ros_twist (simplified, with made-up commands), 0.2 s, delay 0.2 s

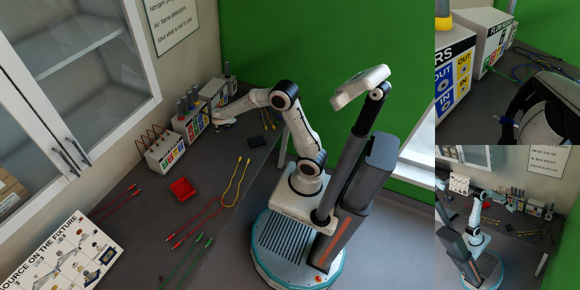R 660 -148 907, 27 3 -96, 5 -100 -2, 0, tips 24 54 153, 26 81 155, 9 64 89, -14 61 79, -31 60 72. Base. Camera -9 833 2049, 39 -55 -73, -86 -51 -7

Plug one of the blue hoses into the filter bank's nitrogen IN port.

twist: {linear: {x: 0.154, y: 0.001, z: -0.060}, angular: {x: 0.01, y: -0.01, z: 0.00}}
gripper: {position: 0.000}
thumb: {thumb_x: 0.000, thumb_y: 0.000, thumb_z: 0.000}
index: {index_x: 0.000, index_y: 0.000, index_z: 0.000}
middle: {middle_x: 0.000, middle_y: 0.000, middle_z: 0.000}
ring: {ring_x: 0.000, ring_y: 0.000, ring_z: 0.000}
little: {little_x: 0.000, little_y: 0.000, little_z: 0.000}
cmd_vel: {linear: {x: 0.000, y: 0.000}, angular: {z: 0.00}}
